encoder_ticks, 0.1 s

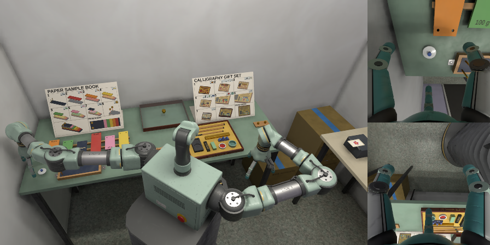R joints 100 47 -87 123 -118 116 109, 401 -202 110, 0 0 -100, -32 95 0, 142, tips 0 -82 147, 71 41 147, -71 41 147. L joints 84 136 -84 50 -126 115 -136, -206 772 83, 0 0 -100, 98 -21 0, 142, tips 0 82 146, 70 -40 147, -70 -41 147. Torso joints 268. Base. Camera -493 -338 1159, 62 41 -67, 56 -83 1
3181,2585,1053,3448,704,3369,3287,142,0,-82,147,71,41,147,-71,41,147,3008,3594,1089,2620,612,3360,506,142,0,82,146,70,-40,147,-70,-41,147,268,0,0,2048

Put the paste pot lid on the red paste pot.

3181,2585,1053,3448,704,3369,3287,142,0,-82,147,71,41,147,-71,41,147,3024,3602,1079,2635,609,3350,516,123,0,69,146,60,-35,147,-60,-35,146,268,0,0,2048
